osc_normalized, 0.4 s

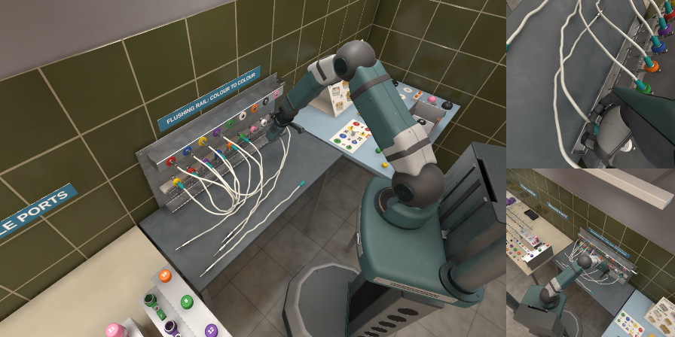R 474 -411 139, -18 -65 -74, 73 42 -54, 0, tips 17 38 106, 19 54 107, 6 45 62. Base. Camera 335 516 983, 18 -63 -75, -96 -28 1

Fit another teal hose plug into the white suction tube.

[0.100, -0.129, 0.050, -0.011, 0.210, 0.404, 1.00, -0.008, -0.033, 0.028, -0.010, 0.036, 0.031, 0.000, 0.001, -0.007, 0.000, 0.000, 0.000]
